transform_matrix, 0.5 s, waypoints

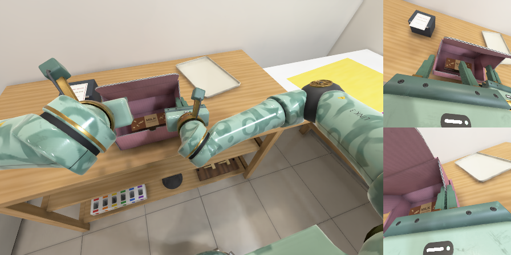R 570 -100 123, 97 -4 -24, -6 -100 -7, 3. L 511 83 197, 83 3 -56, 4 -100 1, 60. Base. Camera 194 -22 464, 60 -19 -78, -30 -96 0
right matrix: 0.238 -0.058 0.970 0.570 -0.080 -0.996 -0.040 -0.100 0.968 -0.068 -0.241 0.123; gripper: 0.003
left matrix: 0.562 0.043 0.826 0.511 0.036 -0.999 0.028 0.083 0.826 0.014 -0.563 0.197; gripper: 0.060
base: 0.000 0.000 0.000

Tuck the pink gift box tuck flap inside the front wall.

right matrix: 0.228 -0.058 0.972 0.570 -0.086 -0.996 -0.039 -0.100 0.970 -0.074 -0.232 0.123; gripper: 0.004
left matrix: 0.890 0.013 0.456 0.539 0.011 -1.000 0.006 0.038 0.456 0.000 -0.890 0.259
